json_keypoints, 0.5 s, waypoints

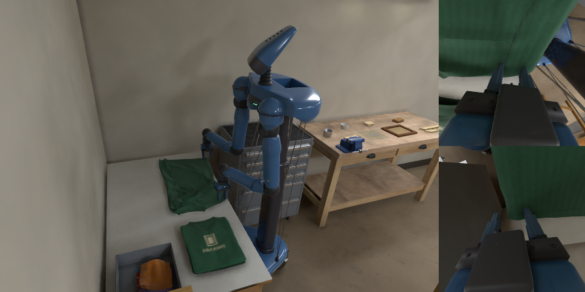R 245 -503 16, -2 0 -100, 100 0 -2, 52. L 261 30 18, 0 0 -100, -98 -22 0, 36. Base. Camera 685 1443 1206, -24 -85 -48, -97 25 3
{"right": {"points": [247.5, -502.9, 135.8, 208.8, -502.6, 16.6, 281.0, -502.7, 15.1]}, "left": {"points": [260.7, 30.1, 137.6, 233.8, 24.0, 17.6, 288.3, 36.1, 17.7]}, "base": [0.0, 0.0, 0.000]}

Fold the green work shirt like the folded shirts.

{"right": {"points": [266.7, -502.2, 134.1, 228.3, -502.7, 14.8, 300.5, -502.8, 13.4]}, "left": {"points": [261.6, 30.4, 138.3, 233.8, 24.2, 18.5, 288.3, 35.9, 18.2]}, "base": [0.4, 0.0, 0.000]}
